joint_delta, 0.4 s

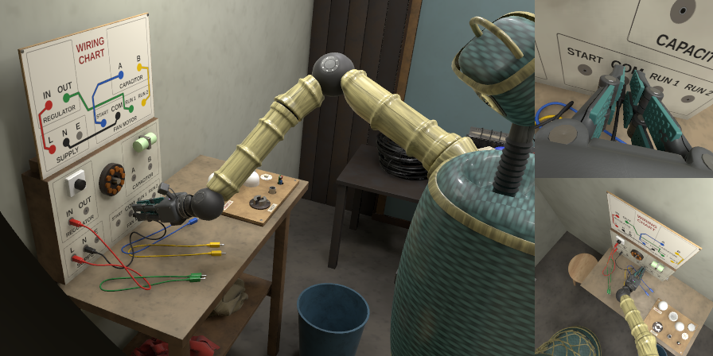R joints 112 17 42 100 17 54 126, 942 -10 83, 93 10 -37, 11 -99 1, 11. Torso joints 569. Camera 15 937 907, 43 -77 -48, -86 -51 5

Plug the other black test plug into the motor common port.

R497497501487500488496489
